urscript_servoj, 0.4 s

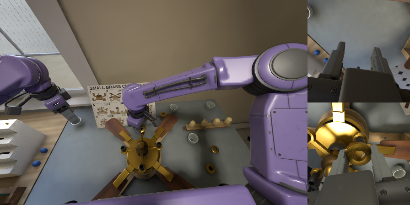R joints 130 11 67 109 -32 -80 44, 367 34 232, 0 0 -100, 87 -49 0, 42. L joints 135 76 66 117 -25 -129 43, 411 329 310, 0 0 -100, -70 -72 0, 49. Torso joints 758. Base. Camera 129 -6 672, 66 -6 -75, -9 -100 0
servoj([2.2706, 0.1971, 1.1660, 1.8966, -0.5500, -1.3998, 0.7641]) # right
rq_move(141) # right
servoj([2.3608, 1.3180, 1.1477, 2.0400, -0.4405, -2.2509, 0.7514]) # left
rq_move(123) # left
set_torso([0.758])
set_base([0.000, 0.000, 0.0000])

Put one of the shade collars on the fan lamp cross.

servoj([2.2431, 0.1783, 1.1435, 1.8864, -0.5884, -1.3656, 0.7546]) # right
rq_move(169) # right
set_base([0.000, 0.000, -0.0001])
